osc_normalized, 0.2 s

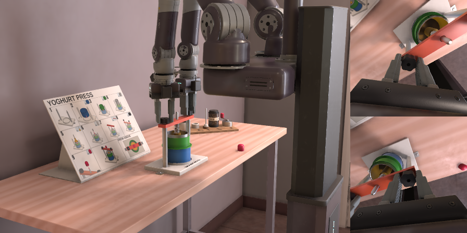R 368 -174 187, 0 0 -100, -18 -98 0, 33. L 369 -11 186, 0 -1 -100, -73 -69 0, 34. Base. Camera -441 1308 506, 49 -85 -20, -86 -50 0

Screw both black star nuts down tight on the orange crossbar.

[0.003, 0.002, -0.004, 0.001, 0.002, 0.003, 1.00, -0.002, -0.003, -0.005, 0.004, 0.003, 0.002, 1.00, 0.000, 0.000, 0.000]
